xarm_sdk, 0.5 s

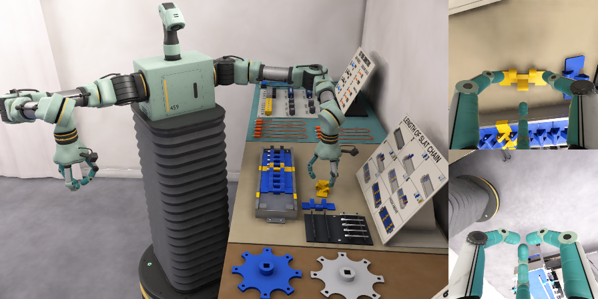R 387 -463 213, 0 0 -100, 6 -100 0, 12, tips 0 -14 132, 12 7 132, -12 7 133. L 527 367 50, -1 0 -100, 96 -27 -1, 72, tips 0 44 146, 38 -22 146, -38 -22 146. Base. Camera 1445 -520 807, -79 41 -45, 47 88 -4
right.set_servo_cartesian([386.9, -463.3, 213.0, -180.0, -0.1, 3.6])
right.set_gripper_position(70)
right.move_thumb(0.0, -14.3, 132.2)
right.move_index(11.7, 6.9, 132.3)
right.move_middle(-12.0, 6.8, 132.5)
left.set_servo_cartesian([527.0, 367.1, 50.4, -179.6, 0.1, 74.2])
left.set_gripper_position(432)
left.move_thumb(0.0, 44.5, 146.4)
left.move_index(38.3, -22.4, 146.3)
left.move_middle(-37.6, -21.9, 146.3)
base.move(0.0, 0.0, 0.0)

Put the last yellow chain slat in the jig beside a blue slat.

right.set_servo_cartesian([386.9, -463.4, 213.0, -180.0, -0.1, 3.6])
right.set_gripper_position(72)
right.move_thumb(0.0, -13.8, 132.3)
right.move_index(12.2, 7.1, 132.6)
right.move_middle(-12.0, 6.9, 132.8)
left.set_servo_cartesian([527.1, 367.9, 13.8, -179.6, 0.1, 74.2])
left.set_gripper_position(433)
left.move_thumb(0.0, 44.3, 146.4)
left.move_index(37.9, -22.3, 146.3)
left.move_middle(-37.9, -22.1, 146.4)
